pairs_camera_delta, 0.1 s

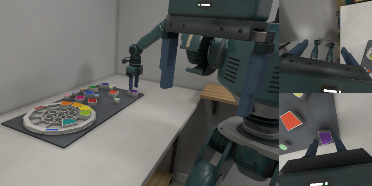R -34 -37 1262, -7 95 32, 48 -25 84, 51. L 83 -3 297, -7 94 32, -67 -28 68, 110. Base. Camera 1215, 7 -94 -32

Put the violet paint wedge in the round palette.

R: position x=+3 y=+13 z=+3 rotation rx=+0.0 ry=-0.5 rz=-0.2 | base forward=+0 left=+0 turn_left=+0.0
